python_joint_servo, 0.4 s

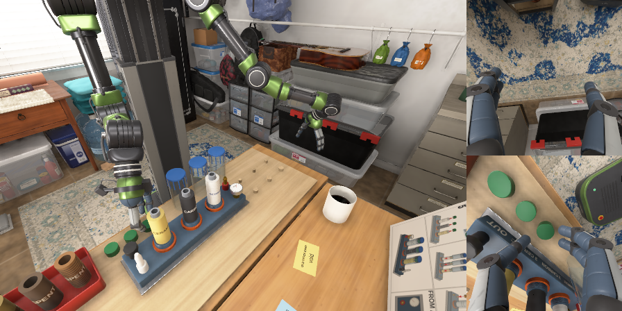R joints 1 7 104 -15 -73 -158, 562 -251 899, 0 0 -100, -92 40 0, 44, tips 0 -31 145, 12 30 146, -12 30 146. L joints 41 34 46 -26 -110 -43, 442 593 790, 0 0 -100, -100 0 0, 126, tips 0 75 145, 12 -74 147, -12 -74 147. Torso joints 658. Base. Camera 1014 -248 1383, -68 44 -59, 55 84 -1
right.servo_j([0.010, 0.115, 1.818, -0.260, -1.280, -2.752])
right.gripper.move(0.044)
right.move_thumb(0.000, -0.031, 0.145)
right.move_index(0.012, 0.030, 0.146)
right.move_middle(-0.012, 0.030, 0.146)
left.servo_j([0.712, 0.587, 0.800, -0.462, -1.917, -0.752])
left.gripper.move(0.126)
left.move_thumb(0.000, 0.075, 0.145)
left.move_index(0.012, -0.074, 0.147)
left.move_middle(-0.012, -0.074, 0.147)
torso.move(0.658)
base.move(0.000, 0.000, 0.000)

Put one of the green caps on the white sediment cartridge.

right.servo_j([0.009, 0.102, 1.784, -0.264, -1.235, -2.738])
right.move_index(0.012, 0.030, 0.147)
